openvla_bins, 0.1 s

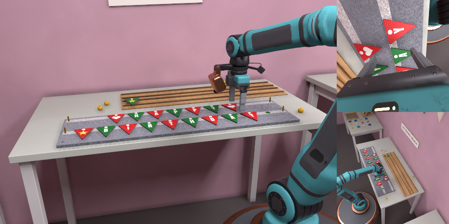R 270 -36 1216, 3 92 38, 18 37 -91, 93. Camera 499, -3 -93 -38

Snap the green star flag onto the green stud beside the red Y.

111 126 135 128 128 128 215
